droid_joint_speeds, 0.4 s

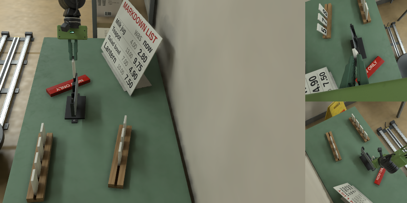R joints -17 27 110 -47 45 -69, 797 97 193, 27 -46 -85, -86 -51 0, 7. Torso joints 579. Base. Camera 1453 -787 937, -25 72 -65, 91 40 9

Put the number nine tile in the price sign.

[0.00, 0.10, 0.09, -0.15, -0.12, 0.21, 1.00, 0.000, 0.000, 0.000, 0.000]
